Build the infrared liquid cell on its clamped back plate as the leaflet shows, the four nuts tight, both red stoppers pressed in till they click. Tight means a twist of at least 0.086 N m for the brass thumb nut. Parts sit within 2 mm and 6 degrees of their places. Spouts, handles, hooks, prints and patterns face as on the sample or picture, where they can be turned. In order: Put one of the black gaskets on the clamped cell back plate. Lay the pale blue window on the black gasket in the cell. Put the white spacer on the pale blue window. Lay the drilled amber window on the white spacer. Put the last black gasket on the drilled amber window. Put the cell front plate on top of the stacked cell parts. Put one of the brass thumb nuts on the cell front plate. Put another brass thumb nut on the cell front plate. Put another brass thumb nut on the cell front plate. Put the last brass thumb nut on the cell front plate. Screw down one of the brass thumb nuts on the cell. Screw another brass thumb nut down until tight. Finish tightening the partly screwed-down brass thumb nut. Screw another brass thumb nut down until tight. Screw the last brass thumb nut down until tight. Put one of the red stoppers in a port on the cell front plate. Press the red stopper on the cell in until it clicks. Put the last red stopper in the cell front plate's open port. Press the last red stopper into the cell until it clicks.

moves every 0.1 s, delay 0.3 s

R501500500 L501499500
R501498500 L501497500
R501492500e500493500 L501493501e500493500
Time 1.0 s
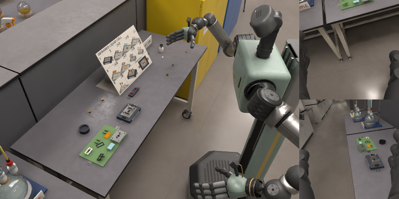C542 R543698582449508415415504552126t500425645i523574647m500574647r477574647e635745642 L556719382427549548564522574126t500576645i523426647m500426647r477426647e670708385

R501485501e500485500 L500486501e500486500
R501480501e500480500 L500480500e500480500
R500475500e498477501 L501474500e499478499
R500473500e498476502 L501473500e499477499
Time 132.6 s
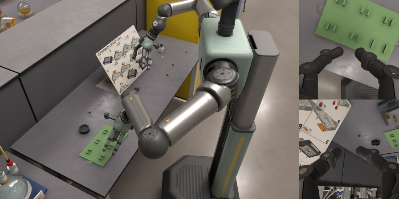C542 R483728583448583482560521423022t500479645i523601631m500519646r477601631e573666647 L458752461454589508516500599017t500518645i523398629m500483646r477398629e505673385

R524523526524477496500
R525520526523478495500e508490500
R526518526521479494500e508494500 Le500502501
R526516525520480494500e509494500 Le499497501
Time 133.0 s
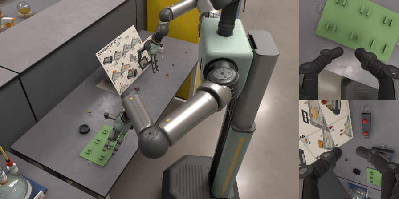C542 R491738593453588495581540456022t500479645i523601631m500519646r477601631e576661648 L458752461454589507516500599017t500518645i523398629m500483646r477398629e505673385

R527515525519481493500e509492499
R528514523517482492500e509493499
R527512522516483492500e509495499
R527511520514484492500e510496499
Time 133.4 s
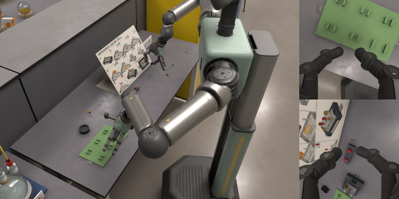C542 R502746604460591510591541497022t500479645i523601631m500519646r477601631e580655648 L458752461454589507516500599017t500518645i523398629m500483646r477398629e505672385

R526509518512486492500e509496499
R524507516511487492500e507496499
R523506514510488492500e506497499
R521505513509489493500e507498499
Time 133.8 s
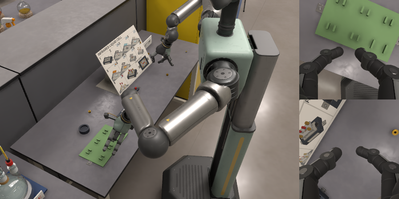C542 R513751614466592521592527529022t500479645i523601631m500519646r477601631e585651647 L458752461454589507516500599017t500518645i523398629m500483646r477398629e505672385

R520504511508490494500e507498499
R518504509506492494500e506499499
R516503507505493494500
R513502506504494496500
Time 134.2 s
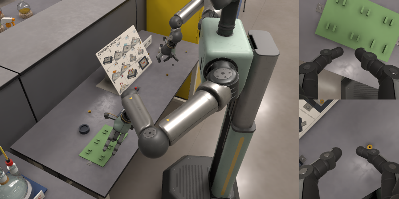C542 R522754621472592528587512548022t500479645i523601631m500519646r477601631e589649646 L458752461454589507516500599017t500518645i523398629m500483646r477398629e505672385

R510502504503496497500
R508501503503497497500
R505500502
hold
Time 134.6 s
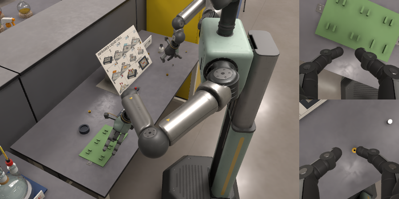C542 R529756624475591532582502558022t500479645i523601631m500519646r477601631e592647646 L458752461454589507516500599017t500518645i523398629m500483646r477398629e505672385

hold
R501505499
R502512499
R502520500
R501526500
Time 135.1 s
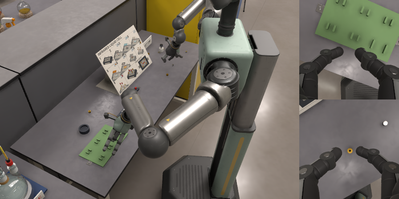C542 R530756625476591533581499559022t500479645i523601631m500519646r477601631e592647646 L458752461454589507516500599017t500518645i523398629m500483646r477398629e505672385

R501528500500499500500
R501527500
R501521500
R502514499
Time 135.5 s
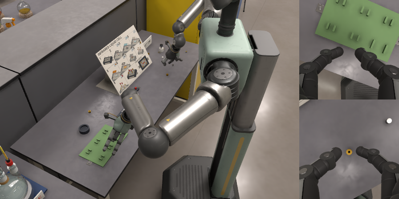C542 R530764625476591533581500559022t500479645i523601631m500519646r477601631e589651647 L458752461454589507516500599017t500518645i523398629m500483646r477398629e505672385

R501506499
hold
R501499499
hold
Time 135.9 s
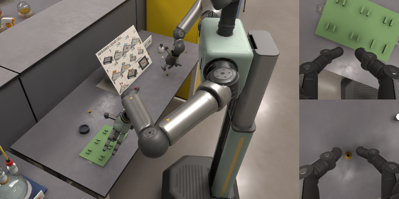C542 R530774625476591533580500559022t500479645i523601631m500519646r477601631e585656647 L458752461454589507516500599017t500518645i523398629m500483646r477398629e505672385

R502500499
R502503497
R503507495
R503509494
R502509493
R502509495
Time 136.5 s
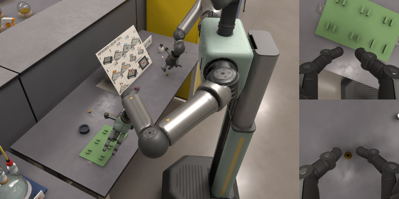C542 R530775625476591533581500559022t500479645i523601631m500519646r477601631e585656647 L458752461454589507516500599017t500518645i523398629m500483646r477398629e505672385

R502510496
R502510498
R501508499
R501504499
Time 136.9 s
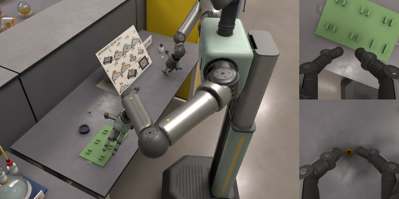C542 R531779622476591533580500559022t500479645i523601631m500519646r477601631e583660648 L458752461454589507516500599017t500518645i523398629m500483646r477398629e505672385

R502502500501500500500
hold
Rt500501500m500499500
Rt500504500m500496500
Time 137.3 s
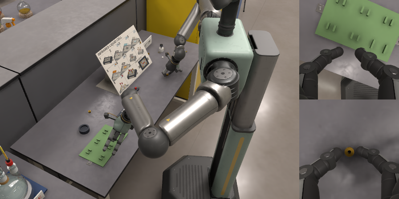C542 R531783622476591533581500559021t500480645i523601631m500519646r477601631e582662648 L458752461454589507516500599017t500518645i523398629m500483646r477398629e505672385

R502501500
Rt500504500m500496500
Rt500505500m500495500
hold
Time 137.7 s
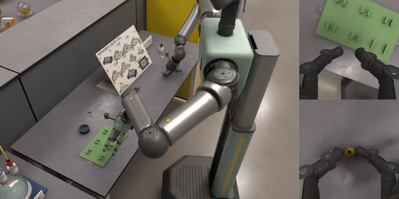C542 R531783622475591533581500559017t500481645i523601631m500516646r477601631e582662648 L458752461454589507516500599017t500518645i523398629m500483646r477398629e505672385

Rt500505500m500498500
Rt500503499i500501499m500496498r500501499
Rt500505497i500498502m500492496r500498502
Ri500495504r500495504
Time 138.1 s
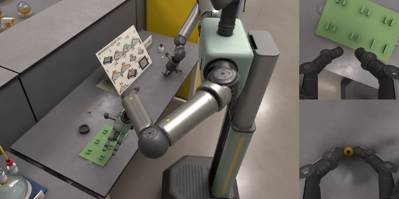C542 R531782621475591533581500559013t500483645i523601631m500514647r477601631e582662648 L458752461454589508516500599017t500518645i523398629m500483646r477398629e505672385

Rt500507498i500494505m500492498r500493505
Ri500494505m500493498r500494505
Ri500494504r500493505
Ri500496503r500493504
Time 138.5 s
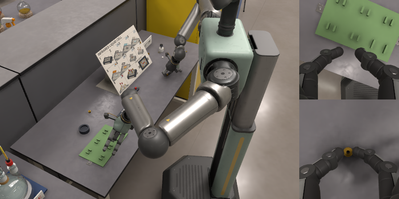C542 R531783622475591533581500559012t500483644i523598633m500512646r477598633e582662648 L458752461454589507516500599017t500518645i523398629m500483646r477398629e505672385

Rr500496502
Ri500497502r500496502
Ri500498501r500494503
hold
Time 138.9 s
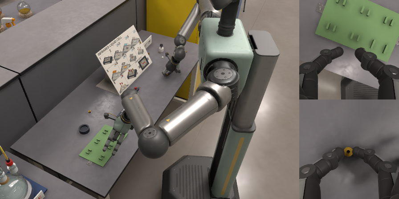C542 R531783622476591533581500559011t500483645i523592638m500512646r477589639e582662648 L458752461454589508516500599017t500518645i523398629m500483646r477398629e505672385

Ri500498501r500494503
R501500500i500497502
R501499500
R501496500
R501494500
R500493499t500504499m500494498r500500501
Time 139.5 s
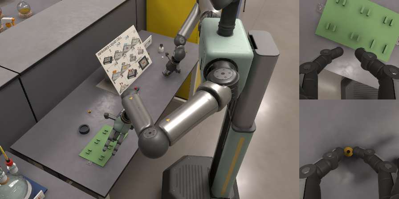C542 R531782622476591534581499559011t500484645i523588640m500513647r477585641e581662648 L458752461454589507516500599017t500518645i523398629m500483646r477398629e505672385

R501493499t500503499i500502498m500495498r500504498
R501495499i500503498r500505497
Rr500505497
hold
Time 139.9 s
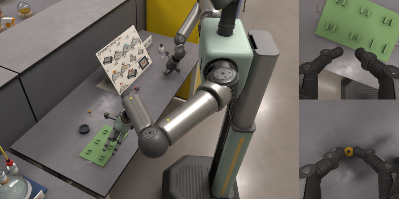C542 R531780622476591533581499559011t500484645i523587641m500513647r477584642e582661648 L458752461454589507516500599017t500518645i523398629m500483646r477398629e505672385

R501499500
R501498500i500501499r500502499
R501491499500499500500
R500483498499497500500
R495472496499494499500
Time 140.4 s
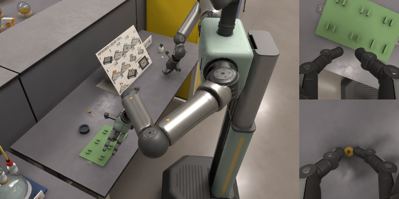C542 R531780622476591533581499559012t500484645i523590639m500513647r477589639e582661648 L458752461454589507516500599017t500518645i523398629m500483646r477398629e505672385

R489465493499491498500e510490499
R477467486499489498500
R465472479498488498500
R458484476499487498500
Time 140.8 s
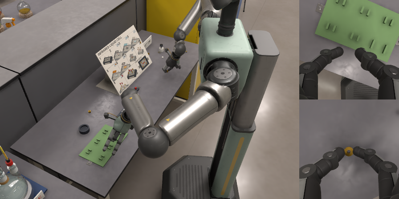C542 R530773621475592531577499563012t500484645i523590638m500513647r477591638e585656647 L458752461454589507516500599017t500518645i523398629m500483646r477398629e505672385

R453493474499487498500t500504498i500499501m500493497r500499501
R453498472499487499500t500503499i500499500m500494498r500499500
R454499471499486499500
R456499471500486499500i500501500
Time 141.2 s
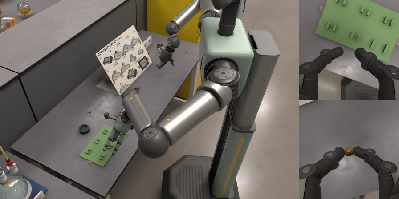C542 R516761614472593525565499576012t500484645i523591638m500513647r477591638e579661648 L458752461454589507516500599017t500518645i523398629m500483646r477398629e505672385

R456499469500486500500r500501499
R457499468500485500500
R458499467499485500500i500502498e459512484
R459498465499486500500i500504497r500501500e457502484
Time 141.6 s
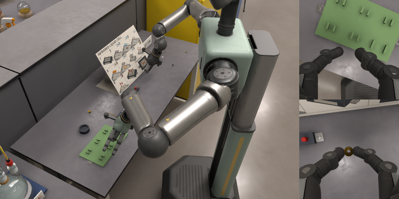C542 R494761600470594517546499589012t500484645i523591638m500513647r477589639e556677643 L458752461454589507516500599017t500518645i523398629m500483646r477398629e505672385

R462498464500486501500e460503482
R465499460500485501500e462506479
R468499457500486501500e461502477
R472498454500486502500e464500477
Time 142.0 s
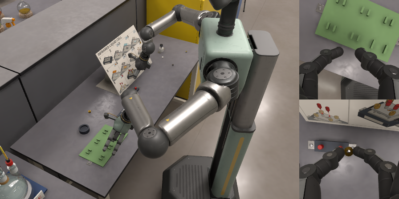C542 R477761587467594510528500596012t500484645i523591638m500513647r477590638e543680638 L458752461454589507516500599017t500518645i523398629m500483646r477398629e505672385

R479499452500486502500e468504475
R489499449500487502500e472507475
R498499447500487502500
R503499446500487503500
